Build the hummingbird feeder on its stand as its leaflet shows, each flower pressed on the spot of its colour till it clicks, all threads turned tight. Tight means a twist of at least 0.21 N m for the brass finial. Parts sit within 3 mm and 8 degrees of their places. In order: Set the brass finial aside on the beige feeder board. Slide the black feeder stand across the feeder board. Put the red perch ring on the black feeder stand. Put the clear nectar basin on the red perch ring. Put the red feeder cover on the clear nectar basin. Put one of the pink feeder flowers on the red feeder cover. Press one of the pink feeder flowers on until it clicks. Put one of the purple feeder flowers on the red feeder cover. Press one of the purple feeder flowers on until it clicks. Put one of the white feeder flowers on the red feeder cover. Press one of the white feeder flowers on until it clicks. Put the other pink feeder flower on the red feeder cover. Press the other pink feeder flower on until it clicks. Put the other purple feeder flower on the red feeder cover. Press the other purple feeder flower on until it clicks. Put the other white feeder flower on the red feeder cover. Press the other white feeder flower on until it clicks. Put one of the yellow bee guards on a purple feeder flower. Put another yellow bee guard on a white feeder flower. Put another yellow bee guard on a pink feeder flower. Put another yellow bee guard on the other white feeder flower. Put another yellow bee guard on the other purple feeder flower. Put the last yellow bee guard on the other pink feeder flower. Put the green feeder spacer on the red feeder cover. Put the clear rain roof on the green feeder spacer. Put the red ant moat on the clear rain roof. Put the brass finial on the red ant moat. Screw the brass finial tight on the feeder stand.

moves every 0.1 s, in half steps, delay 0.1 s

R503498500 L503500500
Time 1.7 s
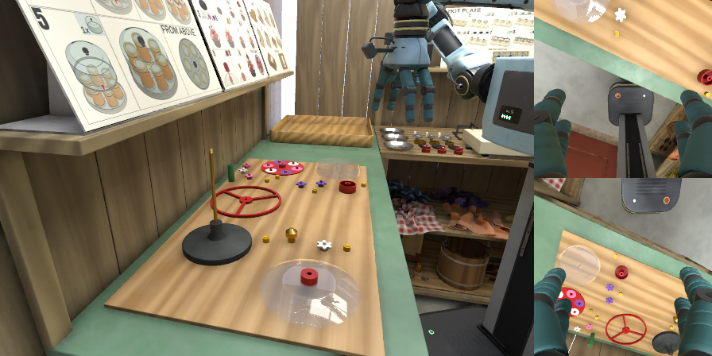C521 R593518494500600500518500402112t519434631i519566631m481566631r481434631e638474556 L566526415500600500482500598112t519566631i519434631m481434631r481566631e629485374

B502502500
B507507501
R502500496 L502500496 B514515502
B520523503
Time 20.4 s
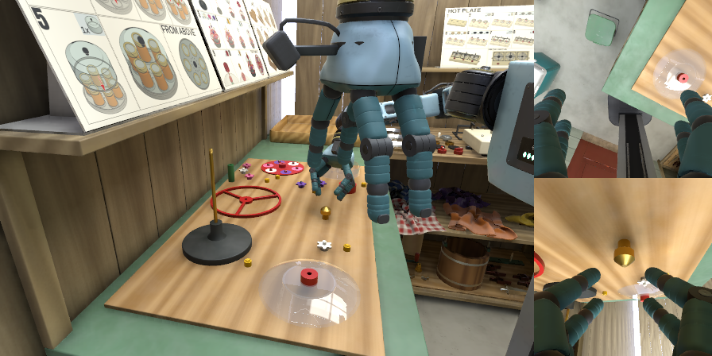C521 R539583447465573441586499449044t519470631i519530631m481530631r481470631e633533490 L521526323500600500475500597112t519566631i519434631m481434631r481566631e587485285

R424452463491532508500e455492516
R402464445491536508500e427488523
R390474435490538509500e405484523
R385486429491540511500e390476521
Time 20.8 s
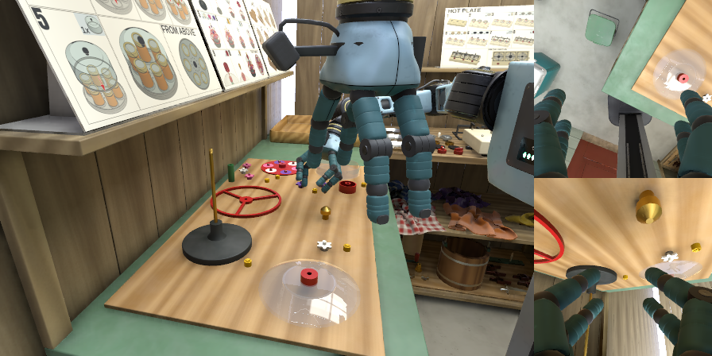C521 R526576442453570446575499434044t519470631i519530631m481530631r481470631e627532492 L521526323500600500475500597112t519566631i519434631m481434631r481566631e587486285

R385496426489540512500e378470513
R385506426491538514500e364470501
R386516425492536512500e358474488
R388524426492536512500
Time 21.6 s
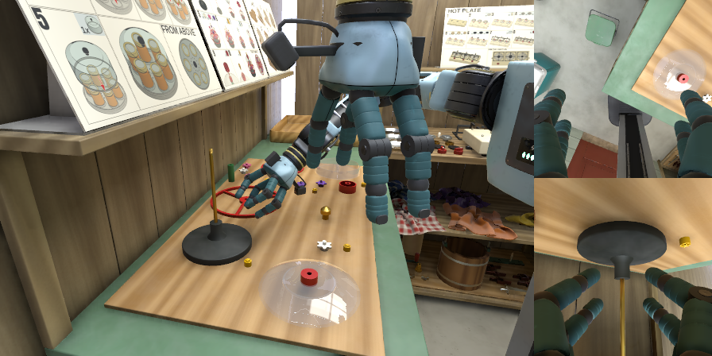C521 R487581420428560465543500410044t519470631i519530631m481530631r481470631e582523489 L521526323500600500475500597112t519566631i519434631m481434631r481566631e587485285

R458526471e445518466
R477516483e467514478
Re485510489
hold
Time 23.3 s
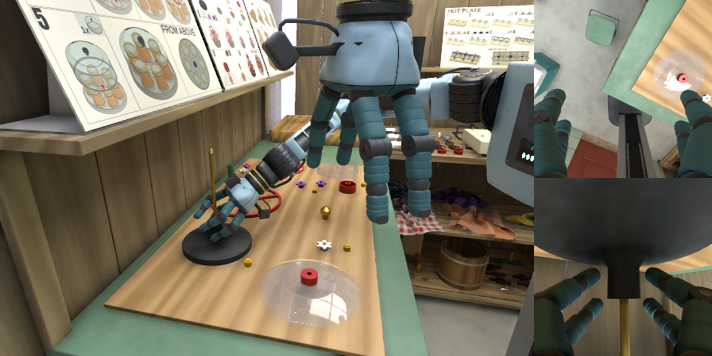C521 R465589410424557469538500407044t519470631i519530631m481530631r481470631e562531474 L521526323500600500475500597112t519566631i519434631m481434631r481566631e587486285

hold
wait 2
Rt500504500i500495500m500495500r500505500
hold
Rt500504500m500495500r500505500
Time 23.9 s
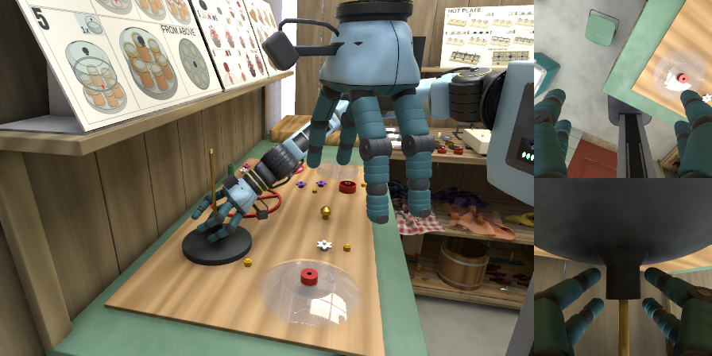C521 R464589410424557469537500407040t519471631i519528631m481528631r481472631e561531473 L521526323500600500475500597112t519566631i519434631m481434631r481566631e587485285

Rt500504500i500495500m500495500r500505500
Rt500504500i500495500m500495500r500505500
Rt500504500m500495500r500505500
Rt500504500i500496500m500495500r500505500
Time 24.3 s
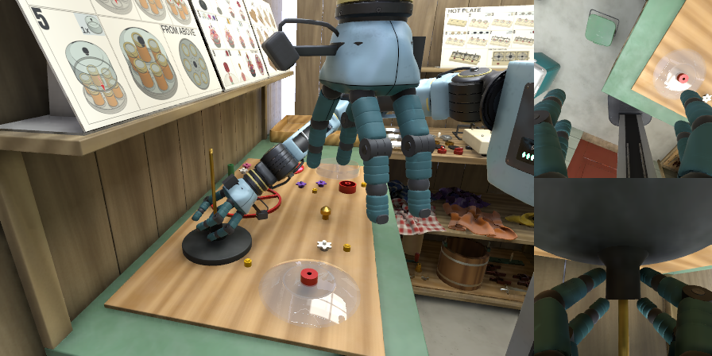C521 R464589410424557469537500407030t519476631i519523631m481522631r481478631e561531473 L521526323500600500475500597112t519566631i519434631m481434631r481566631e587485285

Rt500504500i500496500m500495500r500505500
Rt500504500i500496500m500495500r500505500
Rt500504500i500496500m500495500r500505500
Rt500504500i500496500m500495500r500505500
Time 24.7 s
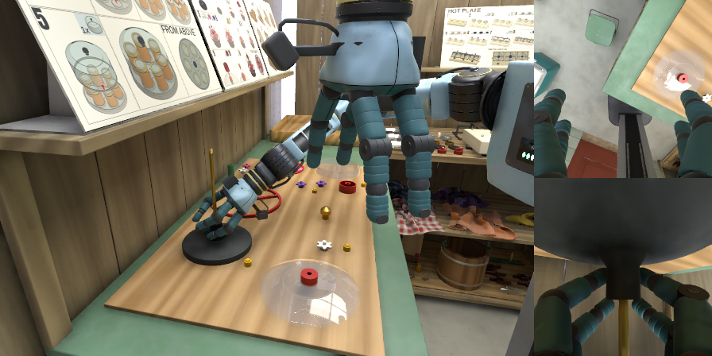C521 R464589410424557469537500407021t519481631i519518631m481517631r481483631e561531473 L521526323500600500475500597112t519566631i519434631m481434631r481566631e587485285

Rt500504500i500496500m500495500r500505500
Rt500504500i500496500m500495500r500505500
Rt500504500i500496500m500495500r500505500
Rt500504500i500496500m500495500r500505500
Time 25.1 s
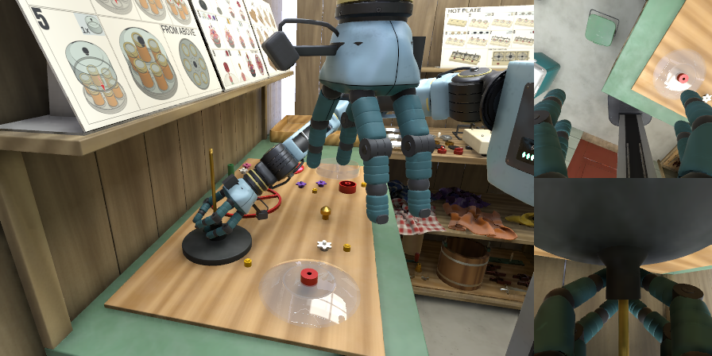C521 R464589410424557469537500407011t519486631i519514631m481511631r481489631e561531473 L521526323500600500475500597112t519566631i519434631m481434631r481566631e587485285

Rt500504500i500498500m500495500r500505500
Rt500504500i500501500m500495500r500505500
Rt500504498i500491496m500492496r500508496
Rt500512493i500478489m500481488r500519488
Rt500513492i500477488m500478486r500522486
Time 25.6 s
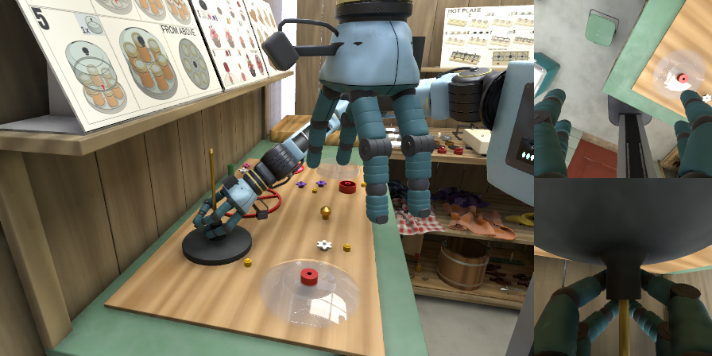C521 R464589410424557469537500407005t519490631i519512631m481506631r481494631e561531473 L521526323500600500475500597112t519566631i519434631m481434631r481566631e587485285

Rt500515492i500476486m500475484r500525484
R507496502t500516491i500475484m500472480r500528480
Rt500519490i500472481m500468476r500532476
Rt500521487i500469476m500465471r500535471
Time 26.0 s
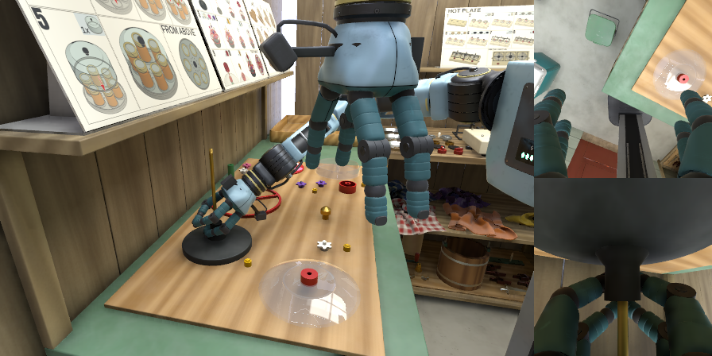C521 R463589410424557469537500407000t518494628i519506628m481505630r481495630e561532473 L521526322500600500475500597112t519566631i519434631m481434631r481566631e587485285

Rt500523485i500465472m500462467r500538467
Rt500523484i500464470m500461464r500539464
Rt501524484
R514496504
R519496507
R529496511
R539496513t500524484i500464469e519504518
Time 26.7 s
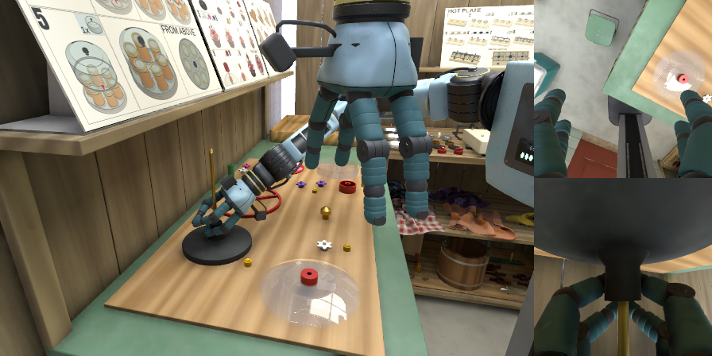C521 R463589410424557469537500407000t519495628i519505628m481505630r481495630e561532473 L520527322500600500475500597112t519566631i519434631m481434631r481566631e587485285

R549496518e527506524
R556496520e534506529
R560496524e538506530
R561496523
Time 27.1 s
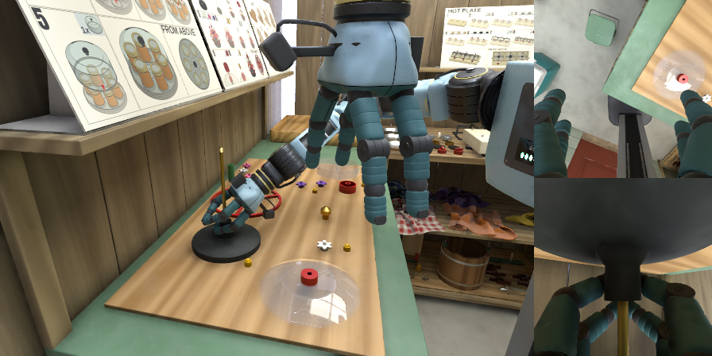C521 R469589412423556469537500407000t518495628i519505628m481505630r481495630e565532477 L521526322500600500475500597112t519566631i519434631m481434631r481566631e587485285

R562496525
R562496525
R564496523
R564496523
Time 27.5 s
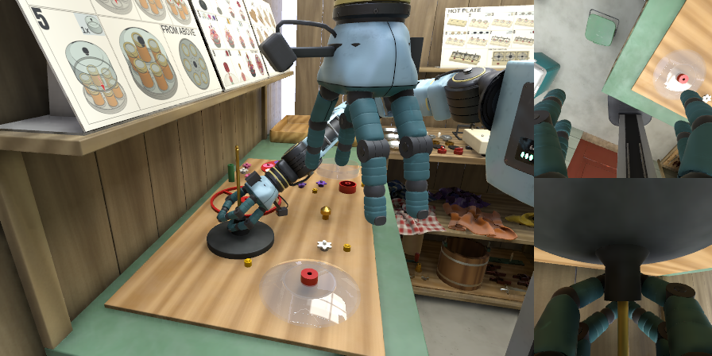C521 R477589416423556469537500407000t518495628i519505628m481505630r481495630e571532482 L521527322500600500475500597112t519566631i519434631m481434631r481566631e587485285

R564496523
R564496523
R563496522
R560496522
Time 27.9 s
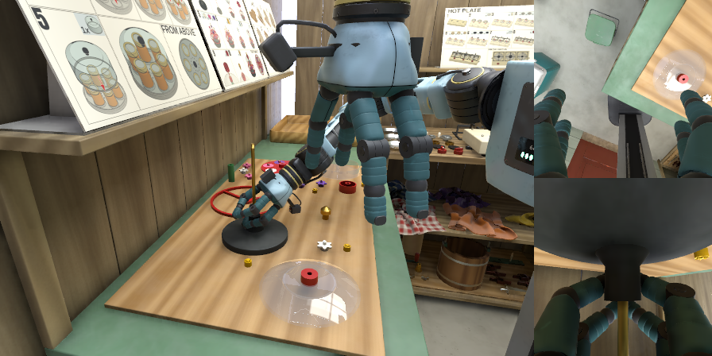C521 R484589419423556469537500407000t518495628i519505628m481505630r481495630e578530486 L521527322500600500475500597112t519566631i519434631m481434631r481566631e587485285

R551496518
hold
Rt500513493i500479487m500477485r500523485
Rt500499500i500501500m500501500r500501500
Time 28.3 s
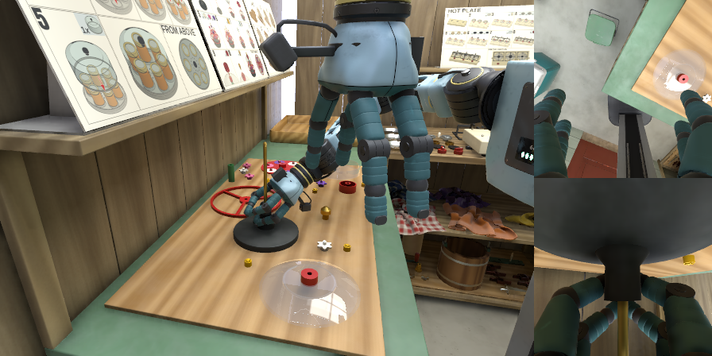C521 R491589421423556469537500407000t518495628i519505628m481505630r481495630e583527489 L521526322500600500475500597112t519566631i519434631m481434631r481566631e587485285

Rt500498500i500502500m500502500r500498500
Rt500497500i500503500m500504500r500496500
Rt500490500i500510500m500512500r500487500
Rt500478501i500521500m500521501r500479501
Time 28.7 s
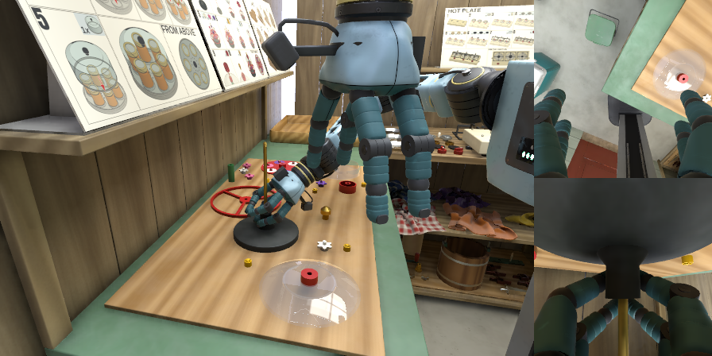C521 R492589422424557469537500407006t518489629i519511630m481509630r481492630e583527489 L521526323500600500475500597112t519566631i519434631m481434631r481566631e587485285

Rt501475501i500524500m500519501r500481501
Rt500486501i500515500r500487500
Rt500498501i500504501m500506500
Rt500504501r500497500
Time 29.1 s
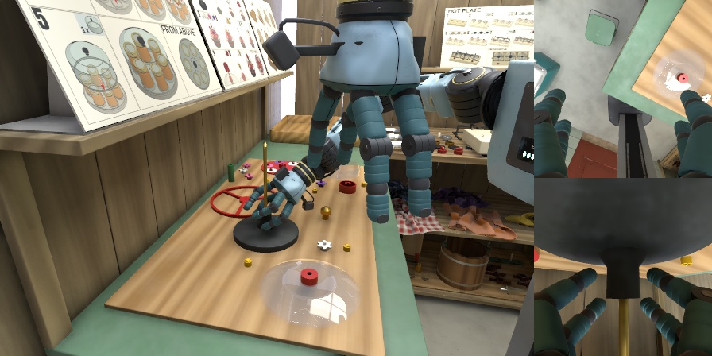C521 R493589422424557469537500407049t519466630i519532630m481527631r481473631e583527489 L521526323500600500475500597112t519566631i519434631m481434631r481566631e587485285

hold
hold
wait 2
Rt500496501i500503501m500504501r500496501
Rt500480501i500520501m500521501r500479501
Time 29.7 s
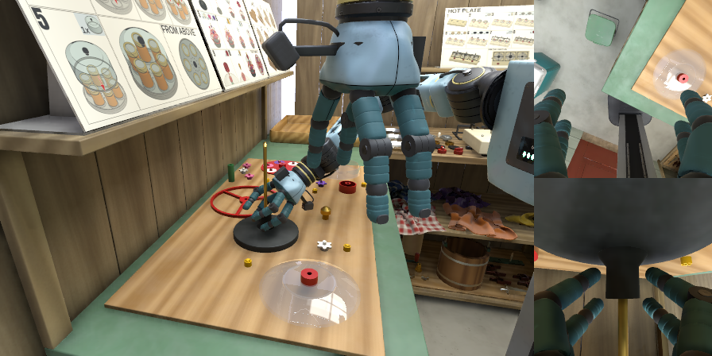C521 R493589422424557469537500407044t519470631i519530631m481530631r481470631e583527489 L521526323500600500475500597112t519566631i519434631m481434631r481566631e587485285

Rt500460496i500543495m500544495r500456495
Rt500447485i500555484m500555484r500445484
Rt500456481i500546480m500546480r500454480
Rt500474484
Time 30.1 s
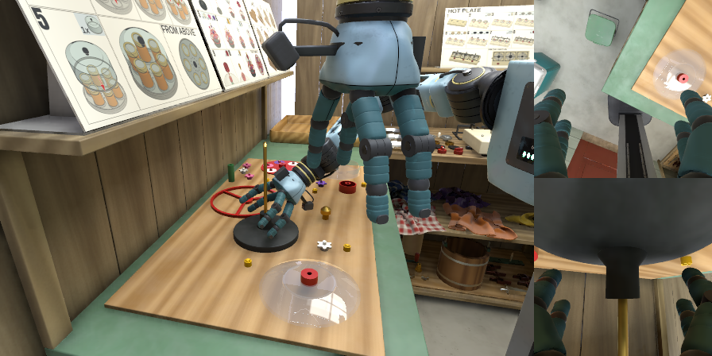C521 R493589422424557469537500407112t519422625i519575626m481575626r481424626e583527489 L521526323500600500475500597112t519566631i519434631m481434631r481566631e587485285

hold
Rt500497497
hold
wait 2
Re501508499
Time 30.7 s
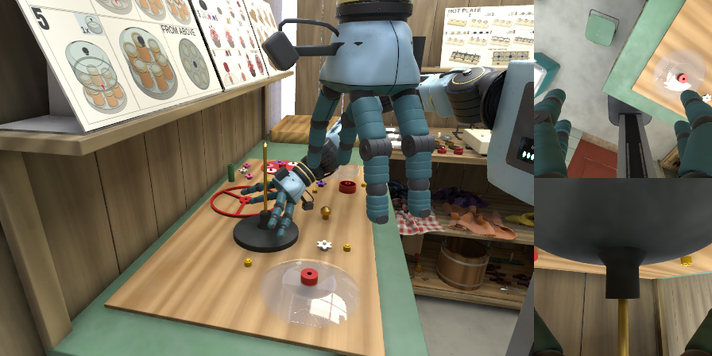C521 R492589422424557469537500407112t519405613i519592615m481593614r481407614e583527489 L521526323500600500475500597112t519566631i519434631m481434631r481566631e587485285

hold
Re504510499
Re504510499
Re507516499
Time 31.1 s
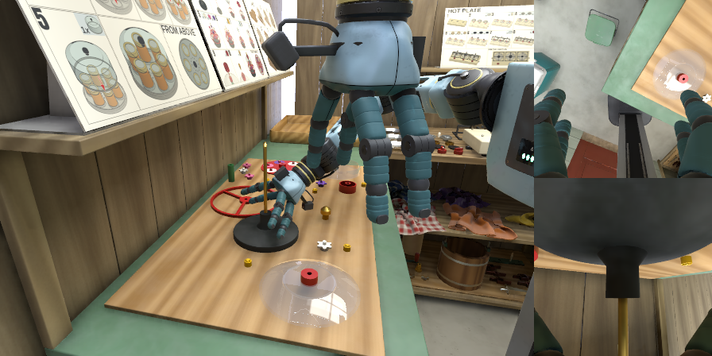C521 R492589422424557469537500407112t519405613i519592615m481593614r481407614e584528489 L521526323500600500475500597112t519566631i519434631m481434631r481566631e587486285

Re507522499
R503500500e511526501
Re514530501
Re516536499
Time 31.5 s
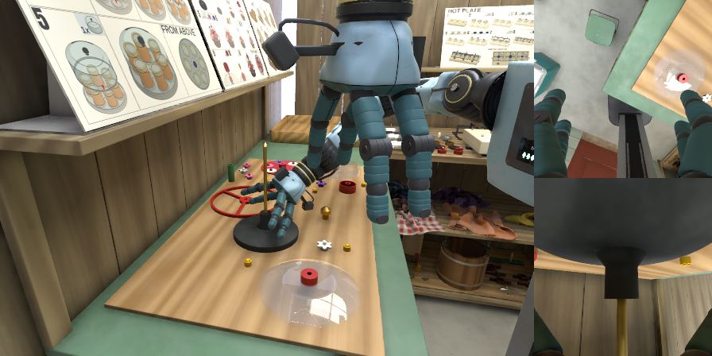C521 R493589422424557469538500407112t519405613i519592615m481593614r481407614e585530489 L521526323500600500475500597112t519566631i519434631m481434631r481566631e587485285

Re521544500
Re524552497
Re530568492
Re536584483
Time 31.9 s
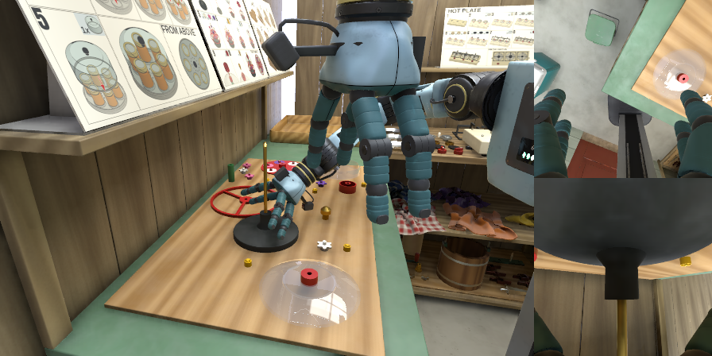C521 R493589422424557469538500407112t519405613i519592615m481593614r481407614e588536489 L521526323500600500475500597112t519566631i519434631m481434631r481566631e587486285

Re545600475
Re544608463
R501498501e545614449
Re543614434
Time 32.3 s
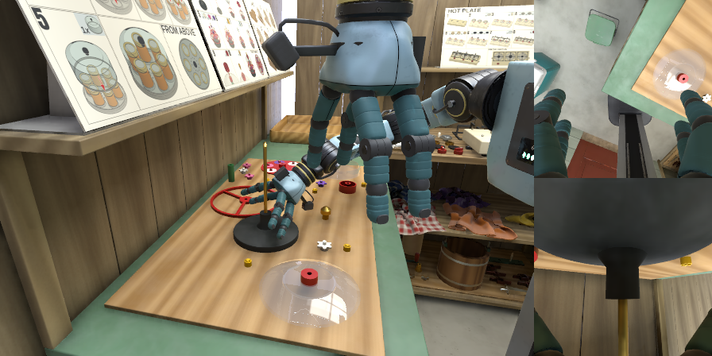C521 R493589422424557469538500407112t519405613i519592615m481593614r481407614e594551486 L521526323500600500475500597112t519566631i519434631m481434631r481566631e587486285

R503498500e541610423
R518498505e543580440
R535496512
R551494518
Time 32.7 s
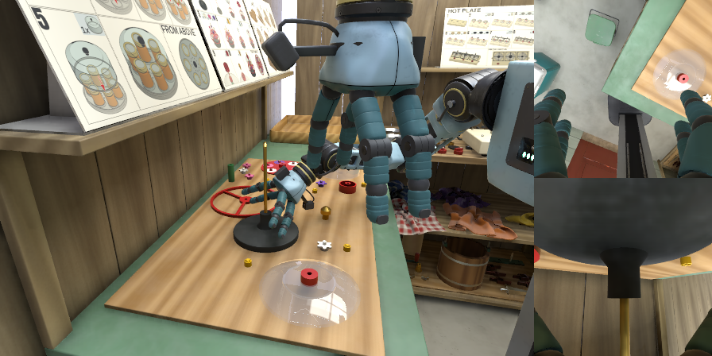C521 R494589422424557469538500407112t519405613i519592615m481593614r481407614e601568476 L521526322500600500475500597112t519566631i519434631m481434631r481566631e587485285

R558490523
R561486523
R564478523t500504503i500496503m500496503r500504503
R560466522503496494500t500514509i500487509m500487509r500513509e544466525
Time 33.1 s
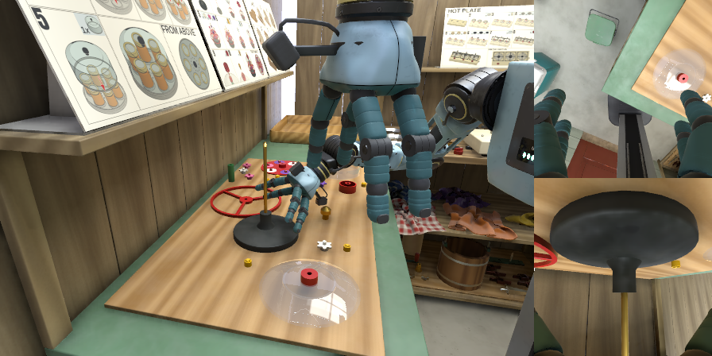C521 R503587426424557469538500407112t519406613i519592615m481593614r481407614e612569476 L521526323500600500475500597112t519566631i519434631m481434631r481566631e587486285

R553454520506490486500i500487508m500487508r500513508e517452536
R535450515511484477500t500513508i500488508m500488508r500512508e476440548
R519450510514478471500t500510507i500490506m500490507r500511507
R506460513517476466500t500505504m500493505r500503502
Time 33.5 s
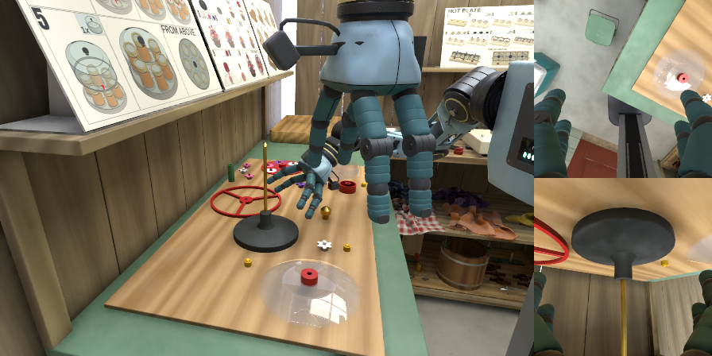C521 R511581430431564467543500410112t519421623i519579624m481579623r481420623e617562481 L521526323500600500475500597112t519566631i519434631m481434631r481566631e587486285

R500472521520476466500i500497501m500497501r500503501
R501492540522480464500t500502501i500498501m500497501r500503502
R504510555523484463500
R503526572525488462500
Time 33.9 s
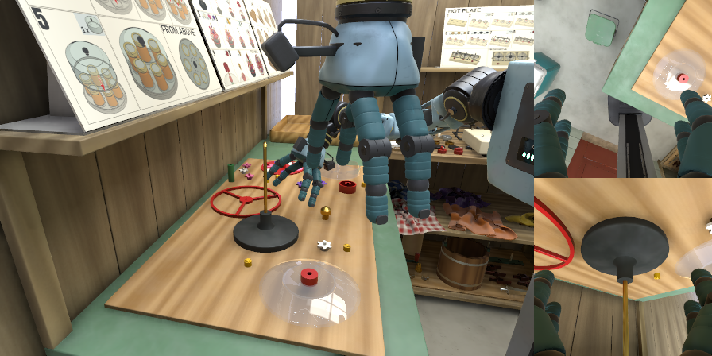C521 R511578434449580468554500416112t519425626i519574626m481574626r481425626e606552487 L521526323500600500475500597112t519566631i519434631m481434631r481566631e587485285

R497536583526488463500
R481540584526488463500
R465538580527486465500
R448532574527484465500e387310497 Le497502503
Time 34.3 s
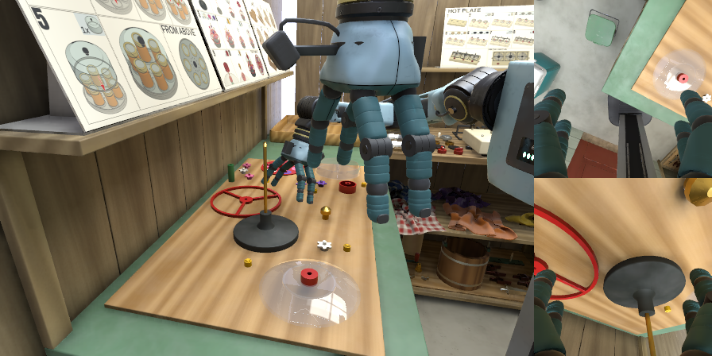C521 R510585448470593477560499420112t519427627i519573627m481573627r481427627e599543490 L521526323500600500475500597112t519566631i519434631m481434631r481566631e587485285

R434522573529484469500e366276462
R426512561528482475500
R420508545527482479500
R429512526522482483500
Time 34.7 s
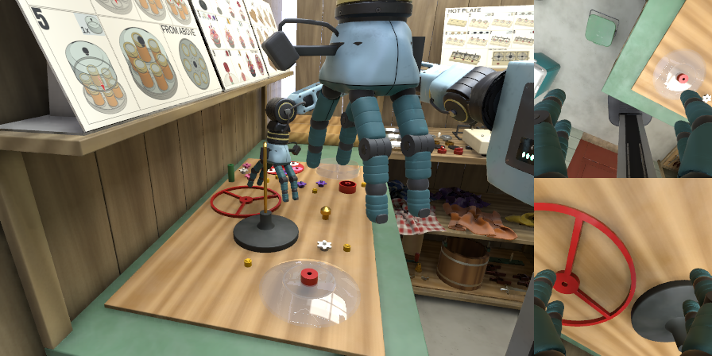C521 R500589460490599490568499427112t519427627i519573627m481573627r481427627e579512487 L521526323500600500475500597112t519566631i519434631m481434631r481566631e587485285

R445518514518484484500
R467518505512488489500
hold
hold
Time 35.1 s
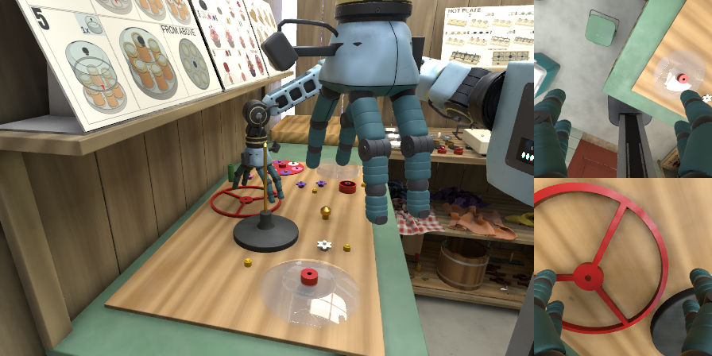C521 R491591463500600498573499432112t519427627i519573627m481573627r481427627e562506473 L521526322500600500475500597112t519566631i519434631m481434631r481566631e587485285

hold
R504498499501500501500
hold
hold
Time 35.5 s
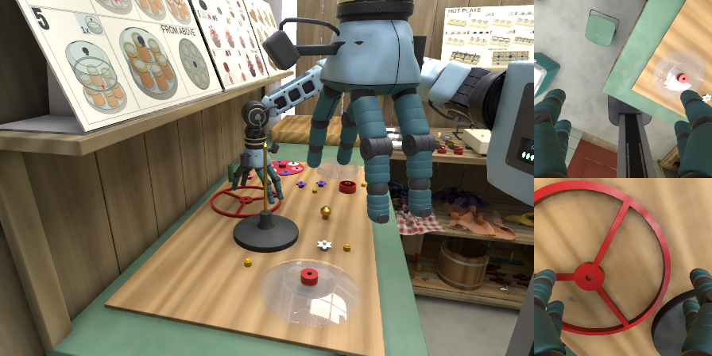C521 R491592463500600499574500433112t519427627i519573627m481573627r481427627e561506472 L521526323500600500475500597112t519566631i519434631m481434631r481566631e587485285

R503514497
R504530496
R504540496500502500500
R503538497e480508481
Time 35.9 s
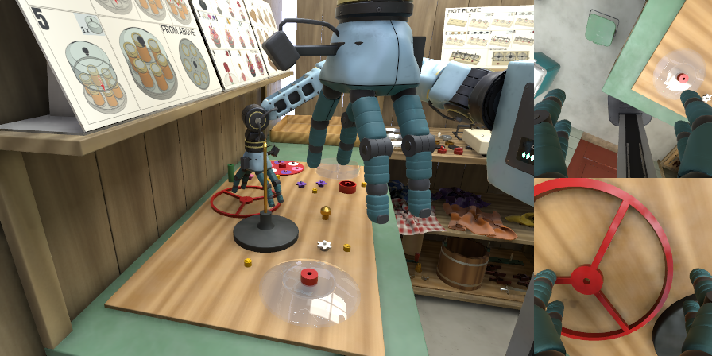C521 R491595463500600500574500433112t519427627i519573627m481573627r481427627e561506472 L521526323500600500475500597112t519566631i519434631m481434631r481566631e587485285

R503530497
R501522499
R504512499
hold
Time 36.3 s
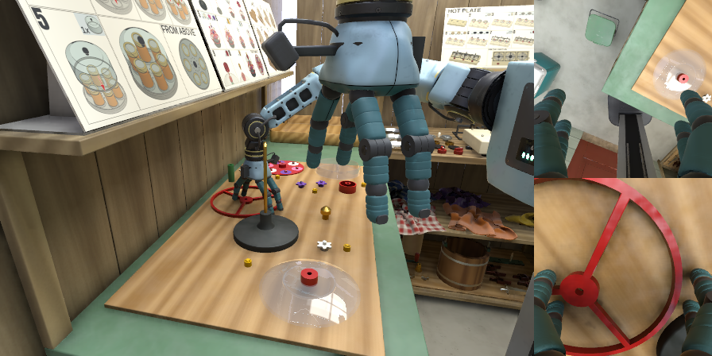C521 R491601463500600500574500432112t519427627i519573627m481573627r481427627e558508469 L521526323500600500475500597112t519566631i519434631m481434631r481566631e587485285

R504500499
hold
Rt500505503i500495503m500496503r500507504
hold
Rt500506503m500495503r500507504
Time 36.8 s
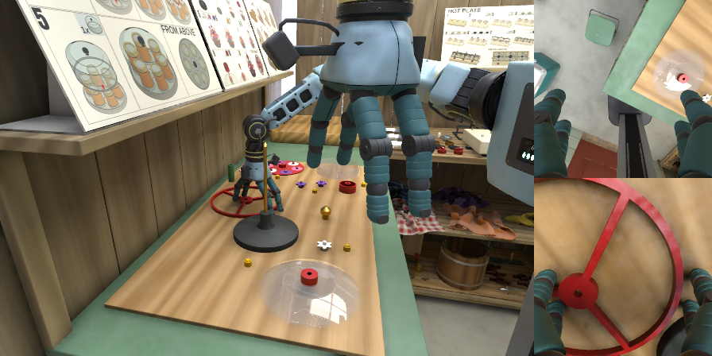C521 R491601463500600500574500432112t519428628i519572628m481572628r481428628e558508469 L521526323500600500475500597112t519566631i519434631m481434631r481566631e587485285

Rt500506503i500495503m500493503r500509503
Rt500506502i500494502m500492502r500509501
Ri500494502r500508501
Rt500505501i500494502m500496501r500504501
